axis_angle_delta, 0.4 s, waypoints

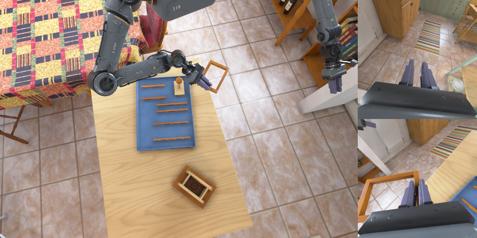R 364 -30 177, 66 49 -57, 60 -80 0, 13. L 662 562 155, 85 -6 -53, -6 -100 0, 20. Base. Camera 719 -361 1079, -28 13 -95, 43 90 0

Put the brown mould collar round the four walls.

right position: 0.0 -0.1 0.0; rotation: 0.09 0.95 0.30 0.1; gripper: 0.0
left position: 0.0 -0.1 -0.1
base: 0.0 0.1 2.2
